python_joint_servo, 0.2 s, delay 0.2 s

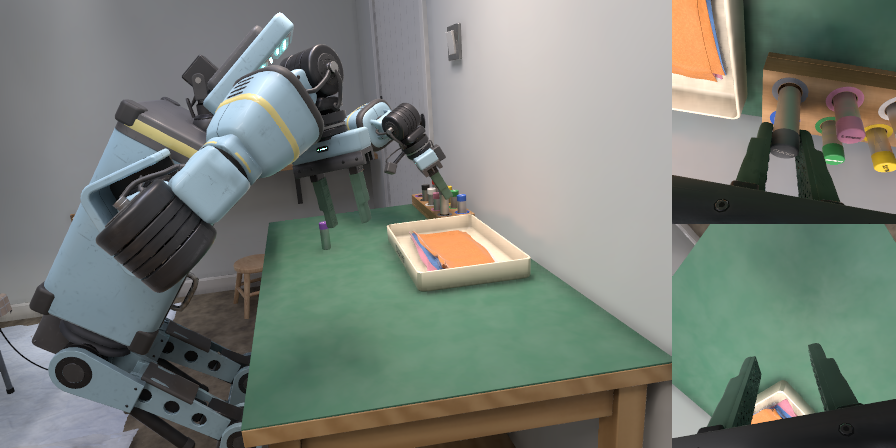R joints 143 79 -72 121 104 -115 -17, 398 -407 986, 14 -7 -99, -87 47 -16, 45. L joints 133 15 -88 75 -107 79 -125, 692 54 888, 47 -4 -88, 10 100 0, 22. Torso joints 265. Base. Camera 331 -1109 1178, 7 96 -27, 99 -10 -11
right.servo_j([2.504, 1.380, -1.257, 2.114, 1.807, -2.010, -0.305])
right.gripper.move(0.045)
left.servo_j([2.314, 0.269, -1.543, 1.303, -1.875, 1.376, -2.177])
left.gripper.move(0.022)
torso.move(0.265)
base.move(0.000, 0.000, 0.000)

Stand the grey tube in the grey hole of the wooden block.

left.servo_j([2.306, 0.270, -1.547, 1.308, -1.883, 1.368, -2.172])
left.gripper.move(0.018)
